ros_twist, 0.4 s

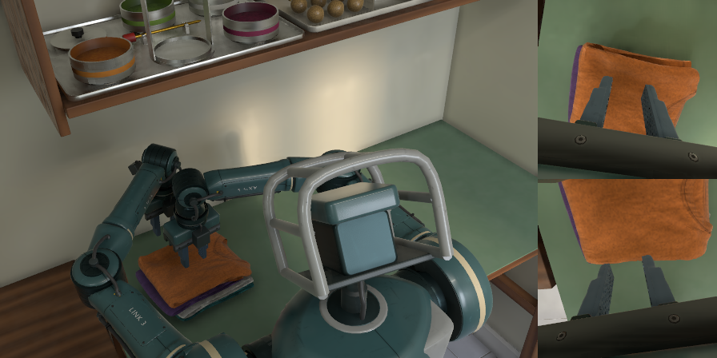R 471 93 173, 14 2 -99, 15 -99 0, 34. L 601 107 174, 18 2 -98, 14 -99 0, 35. Base. Camera -450 388 1075, 71 -38 -59, -50 -87 -4

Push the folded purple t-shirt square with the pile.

right_twist: {linear: {x: -0.002, y: 0.064, z: -0.018}, angular: {x: 0.05, y: -0.06, z: 0.00}}
right_gripper: {position: 0.023}
left_twist: {linear: {x: -0.007, y: 0.067, z: -0.018}, angular: {x: 0.00, y: 0.00, z: 0.00}}
left_gripper: {position: 0.023}
cmd_vel: {linear: {x: 0.000, y: 0.000}, angular: {z: 0.000}}
